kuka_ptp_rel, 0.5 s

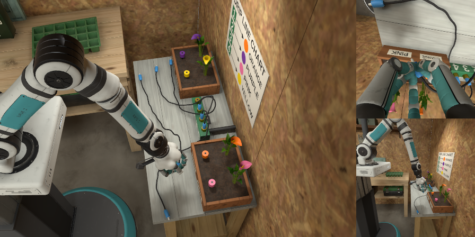R joints -7 37 124 -49 0 2, 546 61 164, 31 4 -95, 56 80 21, 11, tips 0 -9 144, 9 -3 143, 13 9 145, -13 8 145, -9 -3 143. Torso joints 871. Base. Camera 573 -483 1342, -1 54 -84, 100 0 -2

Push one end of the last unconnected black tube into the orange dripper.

PTP_REL {A1 0.55, A2 9.00, A3 -5.01, A4 15.34, A5 -29.04, A6 5.16}
GRIP(0.0)
